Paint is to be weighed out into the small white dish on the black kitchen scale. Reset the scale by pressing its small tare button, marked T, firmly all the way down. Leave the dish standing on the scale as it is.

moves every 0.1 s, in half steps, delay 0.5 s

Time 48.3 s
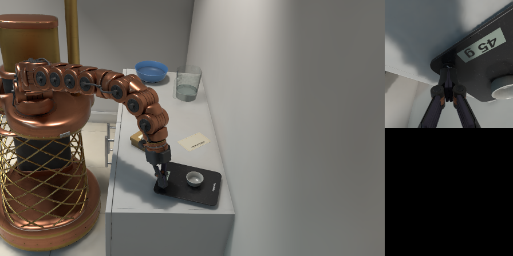C535 R503716474523594475574500567000e438653522

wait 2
R500508500
R496492502
R491468509
R486448516500500500540
R480436522500500500540
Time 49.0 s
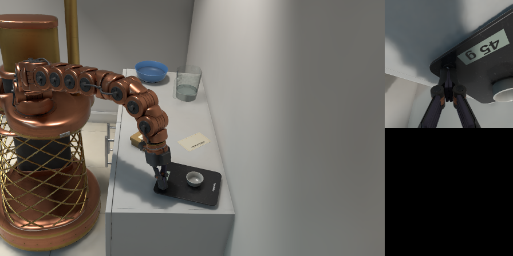C535 R503717474524594474574500567000e438654522

R477432527500500500540
R473434531500500500540
R470438534500500502540
R468446534500500502540
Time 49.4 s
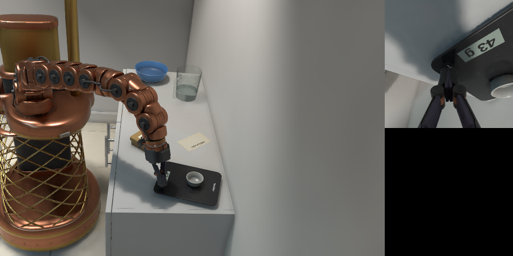C535 R502713475524594475574500567000e437652523

R470452534502500500540
R477464527502500502540
R484474520500500502540
R491490509500500502538
